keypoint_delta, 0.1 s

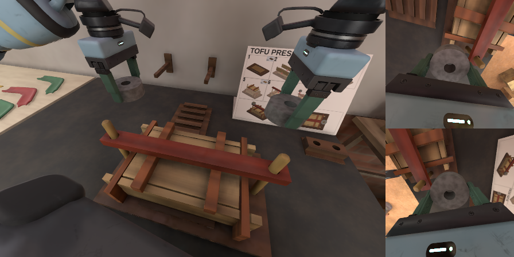R 203 175 227, -1 100 -1, 24 2 97, 79. L -173 182 323, 0 100 -1, -25 -1 -97, 79. Base. Head 22 46. Camera 419, 0 72 69, 100 0 0

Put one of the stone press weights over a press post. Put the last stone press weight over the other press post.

R493499494502500510498500490 L488499495503500510497500490 B500500500 E500500
